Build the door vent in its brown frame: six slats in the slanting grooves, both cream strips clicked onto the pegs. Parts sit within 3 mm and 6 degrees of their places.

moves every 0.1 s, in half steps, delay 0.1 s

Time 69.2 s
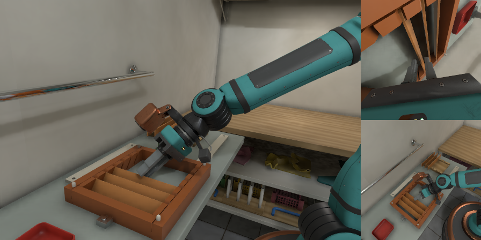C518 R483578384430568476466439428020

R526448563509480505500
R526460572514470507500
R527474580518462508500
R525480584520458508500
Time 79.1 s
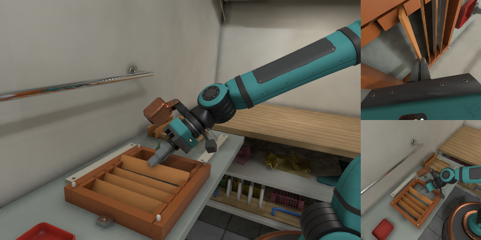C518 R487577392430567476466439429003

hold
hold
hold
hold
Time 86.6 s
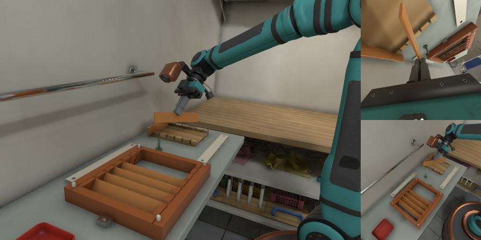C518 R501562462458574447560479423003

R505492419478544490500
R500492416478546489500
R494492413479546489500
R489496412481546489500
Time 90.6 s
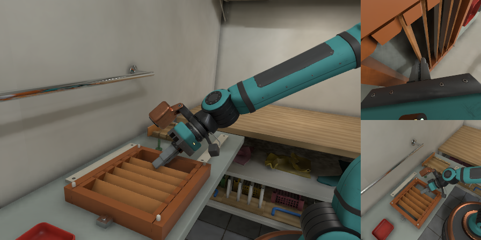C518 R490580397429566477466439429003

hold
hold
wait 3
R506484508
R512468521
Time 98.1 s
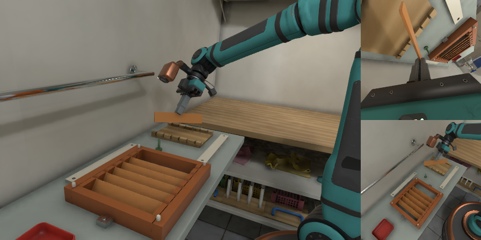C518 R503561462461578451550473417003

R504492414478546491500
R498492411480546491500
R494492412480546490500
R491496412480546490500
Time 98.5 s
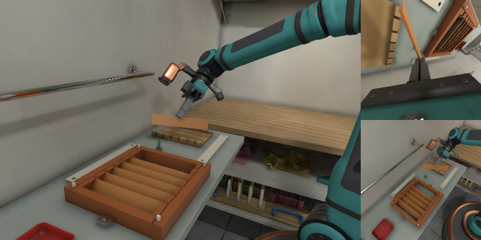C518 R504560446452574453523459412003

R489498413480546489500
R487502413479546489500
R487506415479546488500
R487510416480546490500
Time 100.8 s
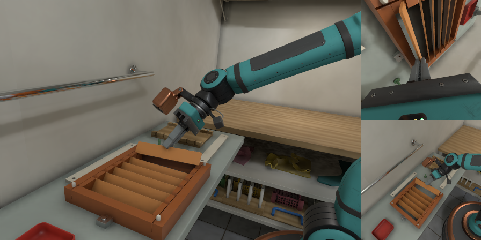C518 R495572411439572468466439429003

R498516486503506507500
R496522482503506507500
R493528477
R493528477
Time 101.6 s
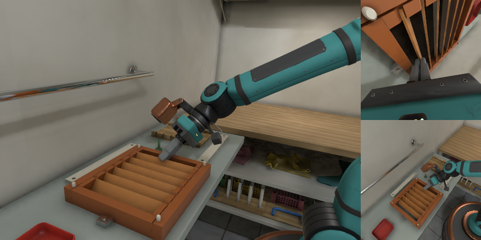C518 R493579406435570472466439428003

hold
R502500499500500500510
R502500499500500500507
R502500499
hold
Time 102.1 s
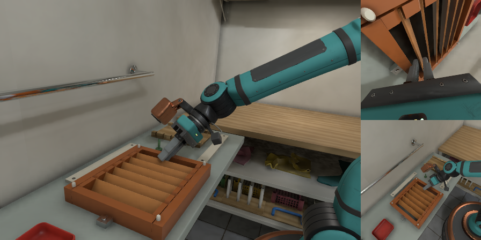C518 R493579405435570472466439428009

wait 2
R506486508
R511470519501500502491
R514454533504496503500
R515446540509490505500
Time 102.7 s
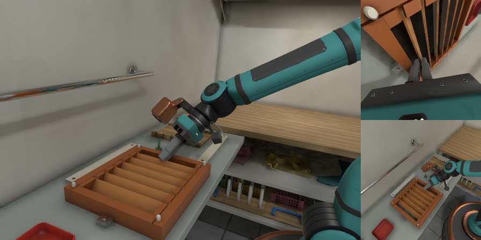C518 R494578407435570471466439429003

R504456538517478508500
R492472532523470512500
R481488529529464514500
R475496525531462517500
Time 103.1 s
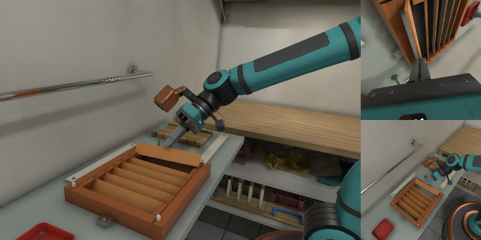C518 R495571412436570470474443422003

R467500523532462519500
R464504523532460519500
R470504521528462517500
R483500515520472511500
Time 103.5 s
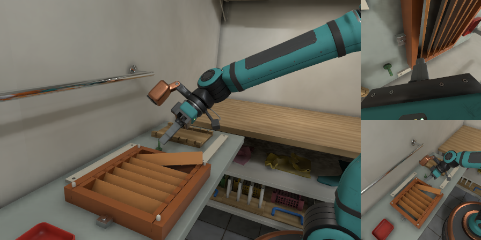C518 R491571416436570468496456410000

hold
hold
hold
hold
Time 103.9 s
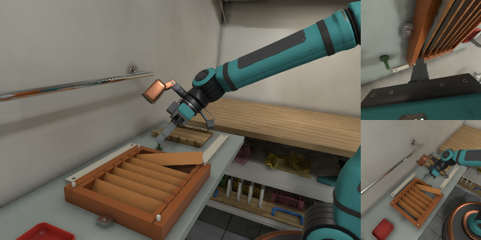C518 R489571418437570467509464407000

R498498502504496502500
R495498506508490503500
R489500509513482507500
R484500514517476508500
R479502517523470511500
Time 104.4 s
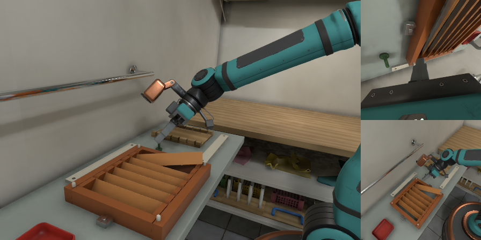C518 R488571419437570466514467406000

R478500520526466513500
R477500521527464515500
R477500522527464514500
R475502523527464514500
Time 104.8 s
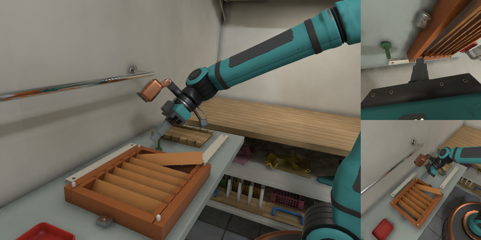C518 R484571422438570465532481407000

R474502522527462513500
R474502523526462514500
R474502523527462514500
R473502526528464515500
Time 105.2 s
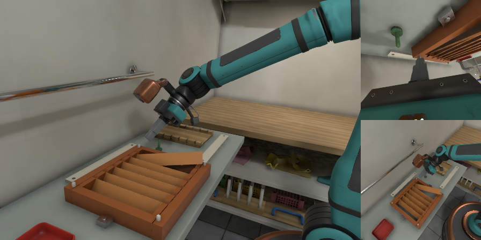C518 R480572426441571463551498414000

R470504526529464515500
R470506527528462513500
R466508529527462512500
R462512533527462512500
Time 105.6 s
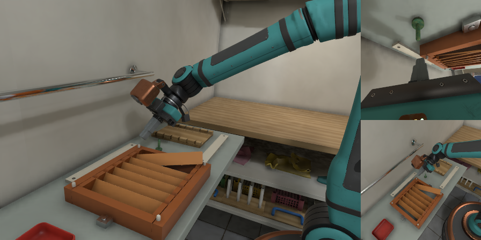C518 R475573430443573462567515428000

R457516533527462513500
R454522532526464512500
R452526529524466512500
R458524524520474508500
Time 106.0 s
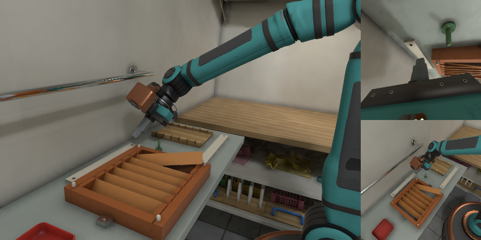C518 R469576435446575461579529446000

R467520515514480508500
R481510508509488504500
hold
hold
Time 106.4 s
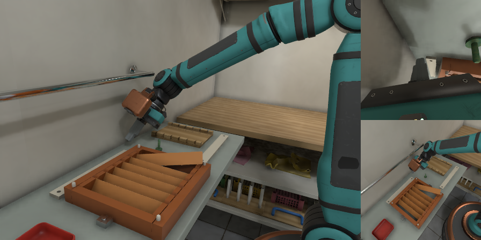C518 R463579438448576461584537459000

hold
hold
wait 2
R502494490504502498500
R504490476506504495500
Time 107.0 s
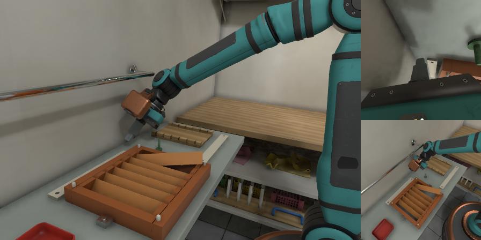C518 R462580438448576461584538461000

R502488457514508491500
R500490443520510486500
R492498435523512483500
R485504434522510481500
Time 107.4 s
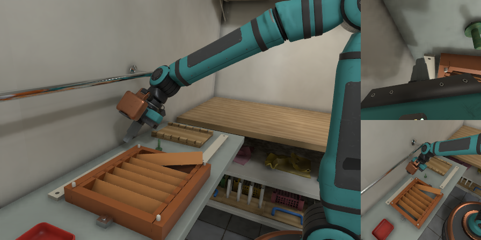C518 R462579433450580468584536461000

R483508444518508483500
R484508457513506485500
R490506474
hold
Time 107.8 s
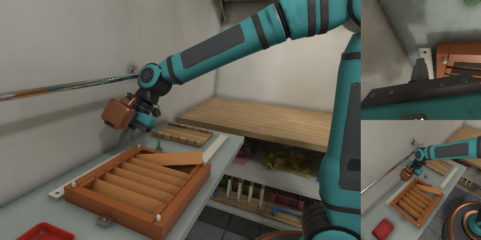C518 R459580423458589480586532460000

hold
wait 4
R503504501502500499500
R503512501
R503518501
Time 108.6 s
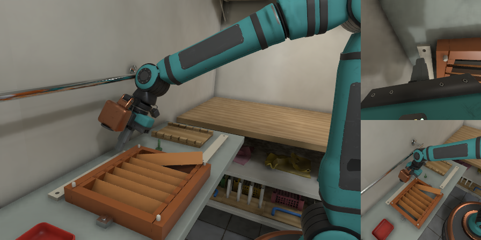C518 R459581422459589481586531460000

R503518503
R509512514
R516506530
R524502548
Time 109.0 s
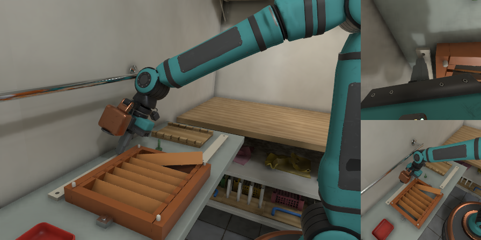C518 R459583423459589481586531460000

R528502560
R531502567
R535502570
R535502572
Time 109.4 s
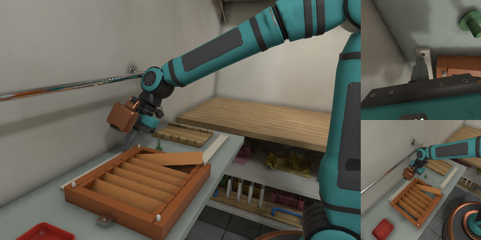C518 R463583431459589481586531460000

R536504574
R536504574
R536504574
R536504574
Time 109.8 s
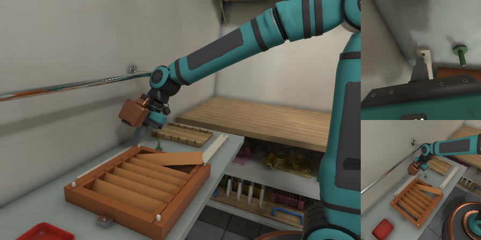C518 R468583442459589481586531460000

R535504572
R532504564
R527502554
R518492534
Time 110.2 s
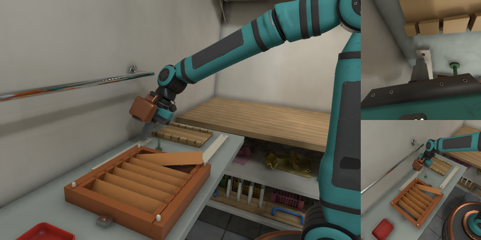C518 R473583453459589481586531460000

R509482514497500499500
R499478487488498497500
R490478465477496498500
R484488446468494497500
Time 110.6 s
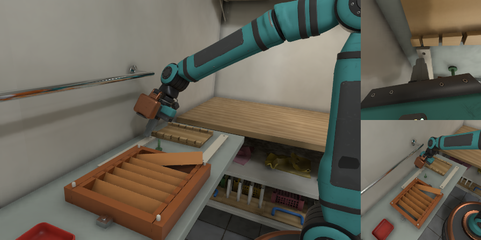C518 R475582457459589480586531460000

R480494434463494497500
R478498431463494497500
R477498429465494497500
R477500433468494498500
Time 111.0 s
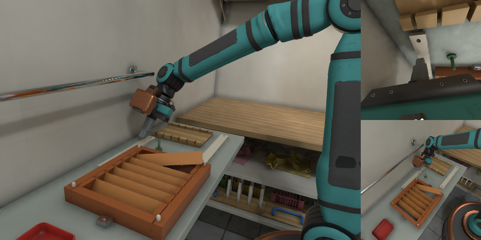C518 R472581448462584463588521457000

R479502437470494497540
R480502445473494500540
R486502456478496500540
R491500471487498500525
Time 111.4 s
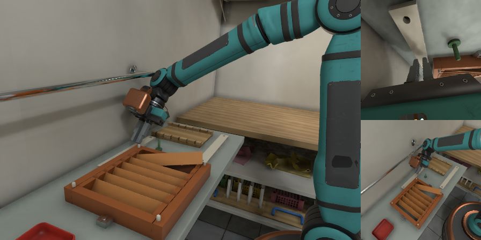C518 R469581439464578449589513457011

R497498484493498499500
hold
hold
hold
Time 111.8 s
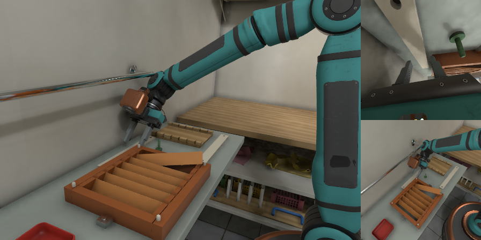C518 R467582434466574443590509458046

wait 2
R508494507499502503500
R513490514
R514486516494508496500
R512486507486514484500
